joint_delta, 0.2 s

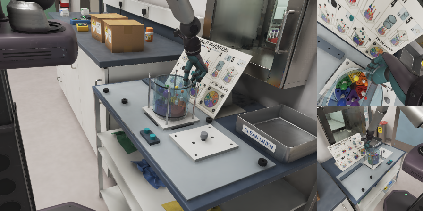R joints -6 60 -5 86 15 19 -13, 594 48 923, -35 -1 -93, 93 7 -35, 2, tips 15 39 124, 23 56 125, 6 56 126, -10 43 56, -22 42 51. Torso joints 854. Base. Camera 48 -814 1317, 39 81 -44, 91 -41 6

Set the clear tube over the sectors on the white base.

R501514501490500499500498t501519492i498490496m499489495r500500500l501499501 B500500500
